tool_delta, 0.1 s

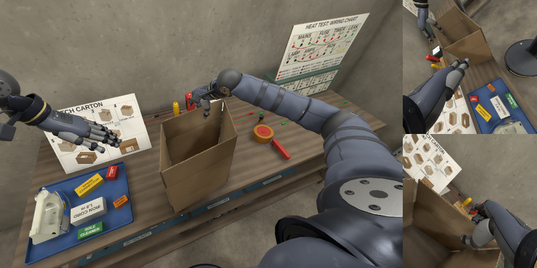R -5 459 537, -5 100 7, -60 -9 79, 49, tips 15 16 124, 21 103 125, 4 55 125, -12 56 122, -28 90 109. L -341 402 290, -27 95 -13, -85 -30 -44, 29, tips 55 -104 75, 26 -144 96, 4 -153 102, -18 -145 97, -40 -123 85. Base. Head -28 48. Camera 781, 0 74 67, 100 0 0

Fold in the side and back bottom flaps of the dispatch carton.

R500500500500500500498t500502500i500499501m500498500r500502500l500500500 L500500500500500500499t500500500i500500500m500500500r500500500l500501499 B500500500
